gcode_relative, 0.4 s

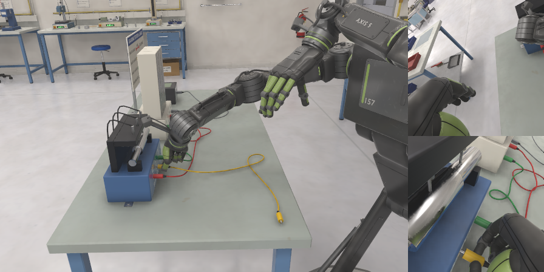R 650 -317 916, 34 -5 -94, -39 -92 -9, 1, tips 17 35 106, 18 57 108, 6 45 63, -10 42 56, -22 41 51. L 426 -11 1188, 0 0 -100, -100 0 0, 96, tips 15 12 123, 21 -106 124, 4 -106 125, -13 -107 122, -28 -104 102. Base. Camera 885 579 1446, -36 -84 -41, -91 40 -3

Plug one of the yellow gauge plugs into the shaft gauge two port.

T1 G91 G1 X5.1 Y-1.7 Z1.3 A0.2 B-0.2 C-4.2 S0.0
T1 M100 (thumb) 0.4 1.3 -1.2
T1 M100 (index) 0.0 -1.0 -1.0
T2 G91 G1 X-0.4 Y0.9 Z0.1
M100 (base) -0.3 0.1 0.0
